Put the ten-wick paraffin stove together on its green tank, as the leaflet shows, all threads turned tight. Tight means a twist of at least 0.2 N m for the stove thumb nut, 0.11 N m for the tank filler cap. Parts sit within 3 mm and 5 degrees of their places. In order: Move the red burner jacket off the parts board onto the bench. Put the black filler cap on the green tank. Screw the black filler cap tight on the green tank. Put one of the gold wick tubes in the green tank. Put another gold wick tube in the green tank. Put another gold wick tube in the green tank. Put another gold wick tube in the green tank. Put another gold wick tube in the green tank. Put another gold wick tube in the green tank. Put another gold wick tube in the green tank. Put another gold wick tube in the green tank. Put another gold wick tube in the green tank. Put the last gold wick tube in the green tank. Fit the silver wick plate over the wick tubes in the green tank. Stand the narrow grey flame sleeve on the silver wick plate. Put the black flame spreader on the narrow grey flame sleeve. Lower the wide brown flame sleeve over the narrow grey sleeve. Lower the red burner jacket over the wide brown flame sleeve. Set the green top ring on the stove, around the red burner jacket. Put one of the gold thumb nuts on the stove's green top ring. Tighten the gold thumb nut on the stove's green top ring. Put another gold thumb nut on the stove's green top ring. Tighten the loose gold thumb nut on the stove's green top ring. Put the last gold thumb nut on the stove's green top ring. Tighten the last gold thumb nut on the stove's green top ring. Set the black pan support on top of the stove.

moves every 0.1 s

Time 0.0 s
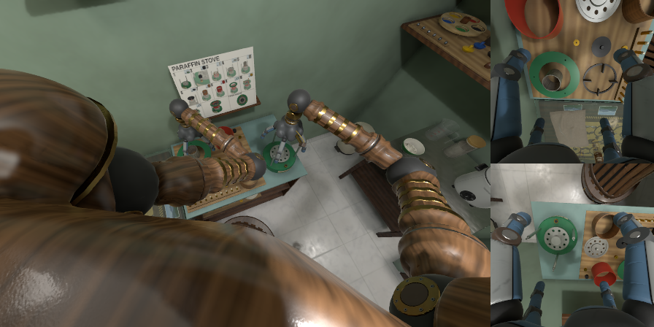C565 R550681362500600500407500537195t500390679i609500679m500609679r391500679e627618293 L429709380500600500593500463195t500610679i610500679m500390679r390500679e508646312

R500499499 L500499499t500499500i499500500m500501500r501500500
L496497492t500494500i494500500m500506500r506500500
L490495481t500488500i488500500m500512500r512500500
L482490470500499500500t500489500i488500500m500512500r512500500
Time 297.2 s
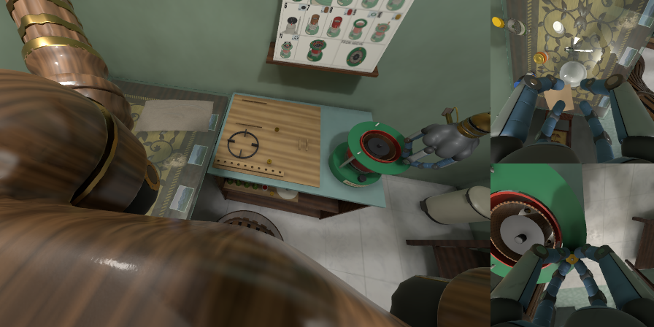C565 R661642320501600500543500410018t500481678i519500678m501518678r482501678e671539221 L328587292499600500569500572050t500535679i535500678m500466679r465500679e403523362

R499495499500496500500t500508496i486500493m500488494r513500494
R499495499500480500500t500499500i500500501m501500500r499500500e500500501
R499495499500463500500i501500500m501501500e500501501
R499496499500454500500t500499499i501499499m501501499r499500499e501505500
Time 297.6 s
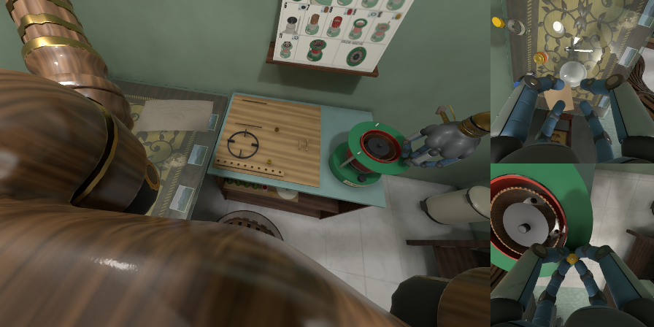C565 R661641320501600500568500427022t500479678i521501680m500521679r480501679e671539220 L327586292499600500569500572050t500535679i535500678m500466679r465500679e403523362

R499498499500453500500t500498499i501499498m500501499r499500499e502509499
R500500499500453501500t500497500i502499499m500503499r497500500e502509499
R501501499500453501500
R501500499500453500500i502500500e501506501
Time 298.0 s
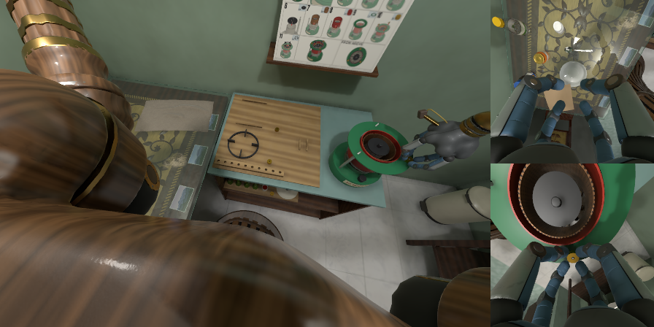C565 R661641320500600500600500490027t500477678i523500678m500523678r478501678e672543219 L328587292499600500569500572050t500535679i535500678m500466679r465500679e404523362

R500500499500454500500i502500500m500502500r497500500
R499499499500454500500t500499501m500502501e501505501
R500499499500453500500r498499500
R500499499500453500500t500498500i501500500e501506500
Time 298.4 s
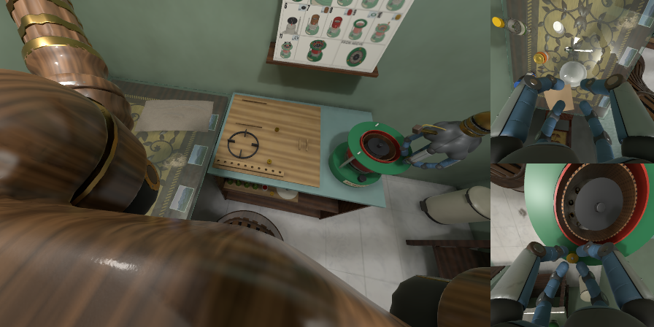C565 R661641320500600500586500550029t500476679i525500678m500525678r475501678e672545219 L328587292499600500569500572050t500535679i535500678m500466679r465500679e403523362

R500500499500454500500t500499500
R500500499500453500500e501505501
R500500499500453500500
R500500499500454500500e500502503
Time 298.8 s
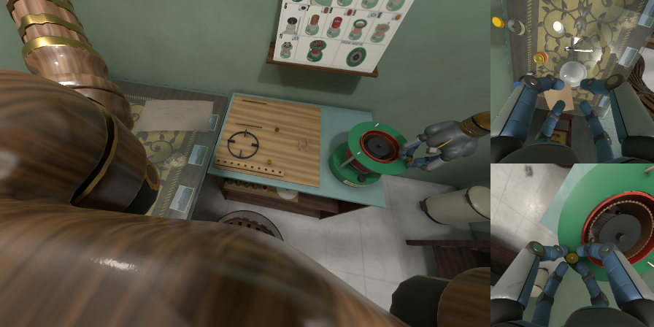C565 R661641320499600500523500597031t500474679i525500678m500525678r475500678e673548218 L328587292499600500569500572050t500535679i535500678m500466679r465500679e403523362

R499499499500454500500
R500498499500453500500e501505501
R500499499500453500500
R500500499500453499500e500502503
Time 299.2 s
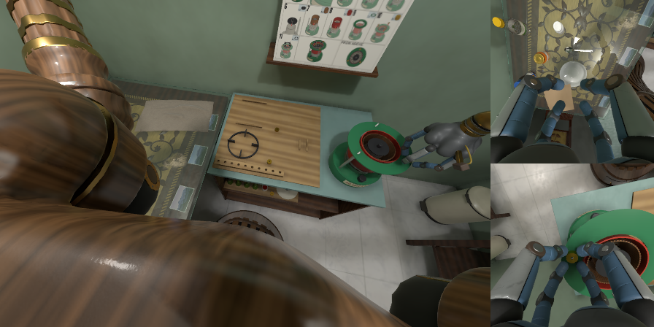C565 R662641320499600500461500592031t500474679i525500678m500525679r475500678e673549218 L328587292499600500569500572050t500535679i535500678m500466679r465500679e403523362

R499500499500453500500
R499499499500454500500e500502503
R500499499500454500500
R500500499500453500500e501504500
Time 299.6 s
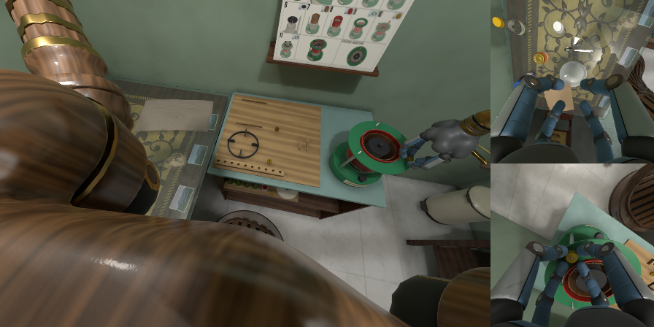C565 R661640320500600499410500544031t500474679i525500678m500525679r475500678e673550218 L328586292499600500569500572050t500535679i535500678m500466679r465500679e404522362

R500500499500453500500
R500500499500453500500e500501502
R500500499501454500500
R500499499501454500500e500502501
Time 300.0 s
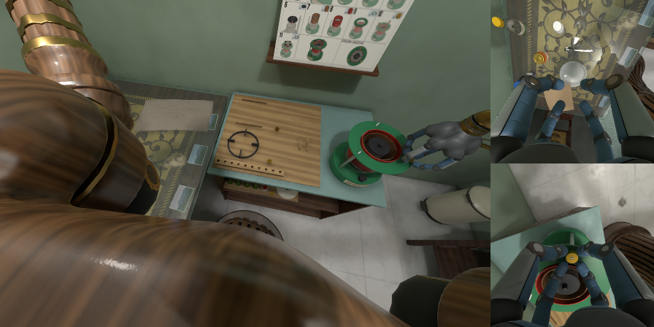C565 R661640320500600500406500465031t500474679i525500678m500525679r475500678e673551218 L328586292499600500569500572050t500535679i535500678m500466679r465500679e404522362

R499500499500453500500
R500501499500453500500e501504501
R500501499500453500500
R500501499500454500500e500501502
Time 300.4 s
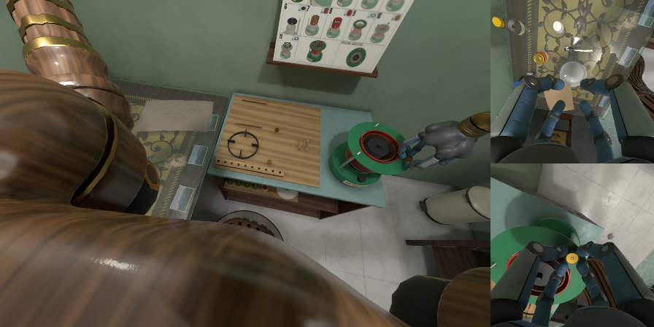C565 R662642320500600500452500412031t500474679i525500678m500525679r475500678e673554218 L328587292499600500569500572050t500535679i535500678m500466679r465500679e403523362

R499501499500455500500
R500499499501469500500
R500499498501488500500
hold
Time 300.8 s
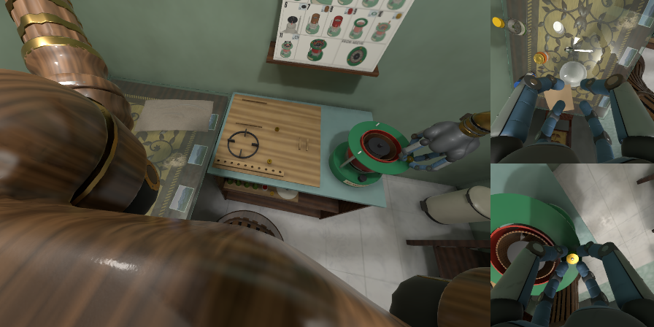C565 R661641320500600500496500400031t500474679i525500678m500525679r475500678e673553217 L328586292499600500569500572050t500535679i535500678m500466679r465500679e404522362

hold
R500500500t500501500i499500500m500499500r501500500
R500500500500504500500t500505500i496500500m500496500r504500500
R500500500500520500500e500497504
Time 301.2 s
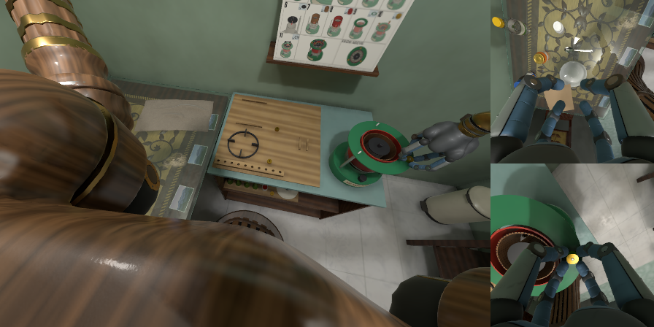C565 R661641320500600500490500401027t500477679i524500679m500523679r477500679e673554217 L328586292499600500569500572050t500535679i535500678m500466679r465500679e404523362

R500499499500538500500t500505500i496500500m500496500r504500500
R500499499500546500500t500505500i496500500m500495500r504500500e500498503
R500500499500547500500t500501500i495500500r504500500
R500500499500547500500t500504498i496500498m499495498r504500498e500498503
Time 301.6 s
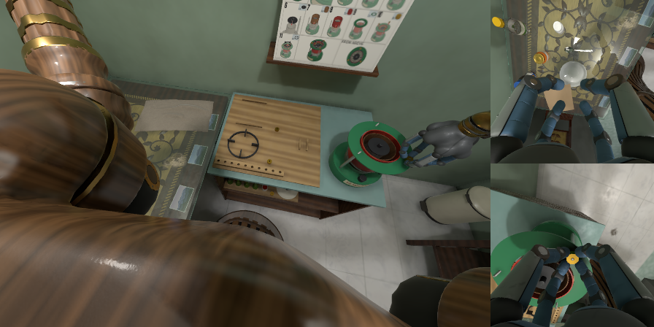C565 R662641320500600500429500430022t500479680i521500680m501521680r480500679e673553218 L328586292499600500569500572050t500535679i535500678m500466679r465500679e404523362

R500500499500547500500t500513492i482500489m499482489r517500490
R500500499500546500500t500522487i471501480m499470480r529500481e500498503
R500500499500546500500t500525484i466501477m500466476r533500477
R499499499500547500500i468500478e500498502
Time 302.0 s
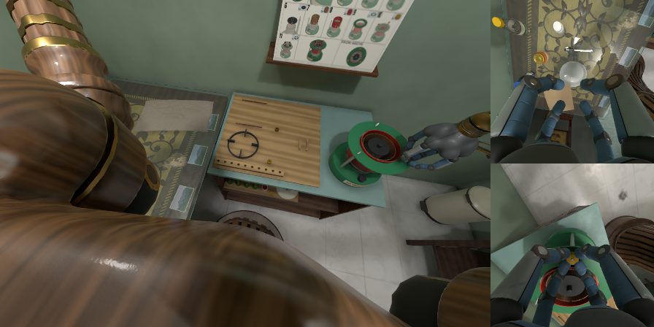C565 R662642320500600500400500494018t500482678i519500678m500519678r482500678e673552218 L328587292499600500569500572050t500535679i535500678m500466679r465500679e403523362

R499499499500547500500i468500478
R499499499500547500500e500497501
R499499499500547500500
R499499499500547500500e500498502
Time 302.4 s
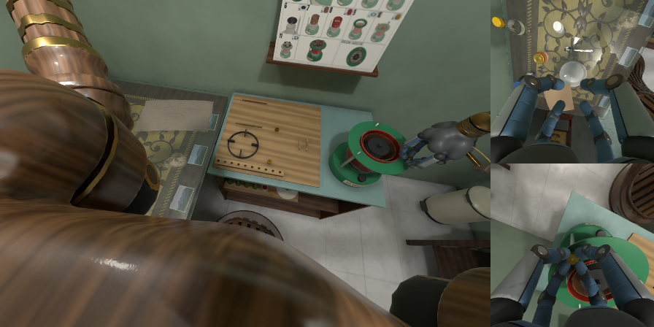C565 R662642320500600500421500561018t500481678i519500678m500519678r482500678e673551218 L328587292499600500569500572050t500535679i535500678m500466679r465500679e403523362

R499499499500547500500e500497501
R499499499500547500500e500497501
R499499499500546500500e500498501
R499499499500546500500e500498501
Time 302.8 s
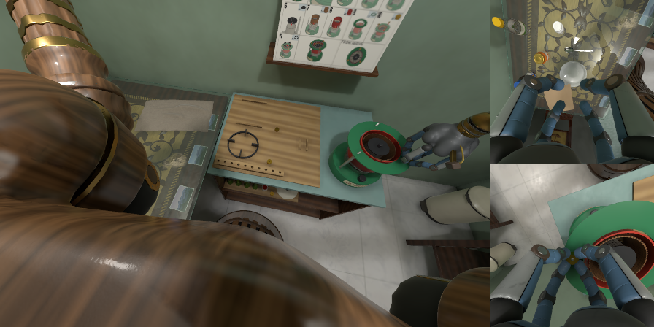C565 R662642320500600500481500598018t500481678i519500678m500519678r481500678e673550218 L328587292499600500569500572050t500535679i535500678m500466679r465500679e403523362

R499499499500547500500e500497501
R499499499501547500500e500497501
R499499499501547500500e499495502
R499499499500547500500
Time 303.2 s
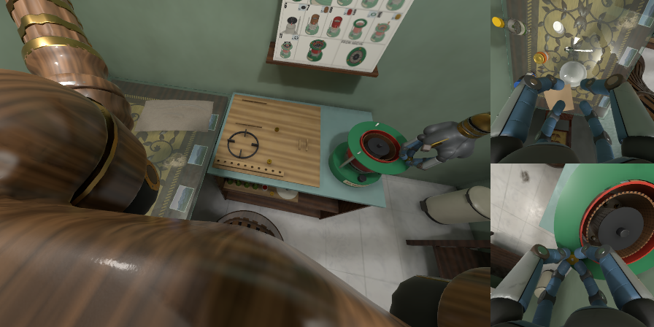C565 R661642320500600500543500590018t500482678i519500678m500519678r481500678e672548219 L328587292499600500569500572050t500535679i535500678m500466679r465500679e403523362

R499499500500547501500e500498503
R500499500500547501500
R500499499500547500500e500497502
R499499499501547499500
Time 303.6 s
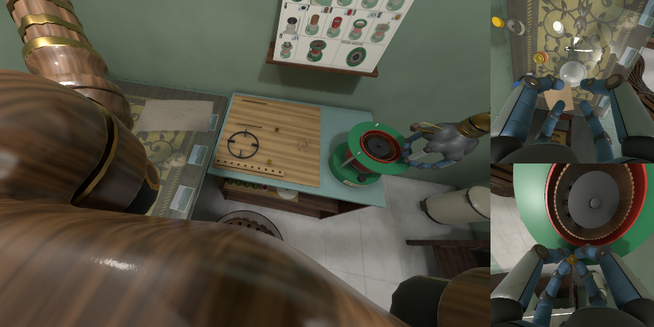C565 R661642320500600500595500531018t500482678i519500678m500519678r481500678e672547219 L328587292499600500569500572050t500535679i535500678m500466679r465500679e403523362

R499499500501546499500e499495503
R500499500500546500500
R500499499500547500500e499494505
R500499499501547500500
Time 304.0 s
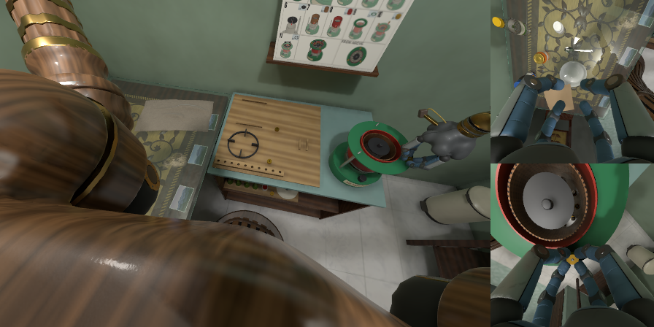C565 R661642320501600500592499461018t500482678i519500678m500519678r481500678e672544220 L328586292499600500569500572050t500535679i535500678m500466679r465500679e404523362

R500499499501547500500e499495503
R500499499500547500500
R500499499500546500500e499494505
R500499499500531500500
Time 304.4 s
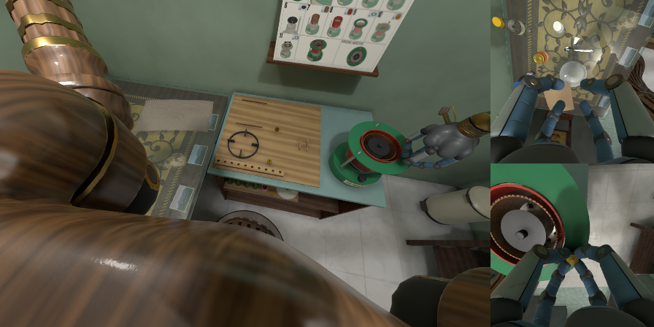C565 R661642320500600500547500412018t500482678i519500678m500519678r481500678e672541220 L328586292499600500569500572050t500535679i535500678m500466679r465500679e403523362

Ri468499479m501467477
hold
hold
R500497499t500514492i480499488m501479487r520500488
R500495499500497500500t500503498i496500498m500496498r504500498
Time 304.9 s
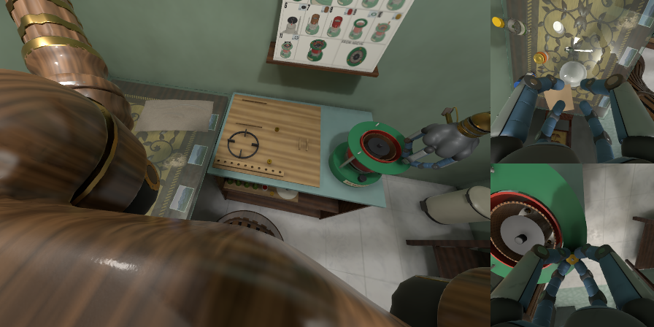C565 R661642320500600500544500410018t500481678i519500678m500519678r481500678e671541221 L328586292499600500569500572050t500535679i535500678m500466679r465500679e403523362

R500495499500480500500t500499500i501500500m500501500r499500500
R500496499501462500500t500499500i501500500m500501500r499500500e501505499
R500496499501455500500t500499499i501500499m501501499r499501499e501505499
R500498499500454500500t500498499i502500499m501502499r499501499e501505501
